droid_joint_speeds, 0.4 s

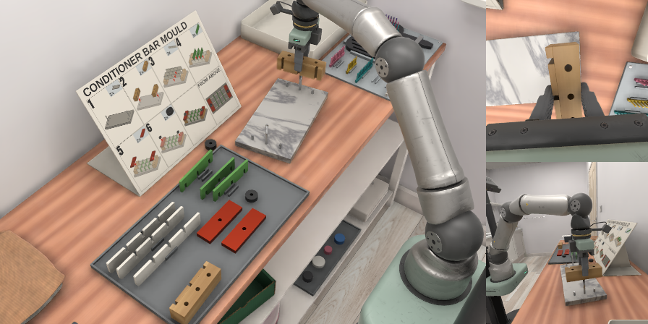R joints 27 40 1 58 -1 82 -38, 609 -284 124, 0 0 -100, 20 -98 0, 37. Torso joints 366. Camera -25 836 1062, 41 -55 -72, -80 -60 0

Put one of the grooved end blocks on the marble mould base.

[0.00, 0.00, 0.00, 0.06, 0.00, -0.06, 0.00, 1.00, 0.000]
